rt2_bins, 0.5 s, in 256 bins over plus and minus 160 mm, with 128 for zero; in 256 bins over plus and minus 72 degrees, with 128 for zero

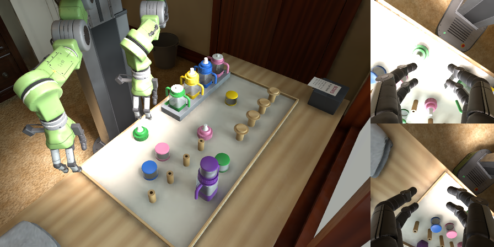R 341 -469 140, 0 1 -100, -68 74 1, 60, tips 19 -38 147, 18 38 146, -18 38 146, -18 -38 146. L 341 -171 116, 0 2 -100, -50 86 2, 61, tips 18 38 146, 18 -38 146, -18 -38 147, -18 38 147. Base. Camera 883 -626 760, -43 54 -72, 78 62 0

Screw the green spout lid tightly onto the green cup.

0 93 115 116 128 127 142 133 128 128 128 128 128 128 128 128 128 128 128 128 126 95 105 128 128 129 131 128 128 128 128 128 128 128 128 128 128 128 128 128 128 128
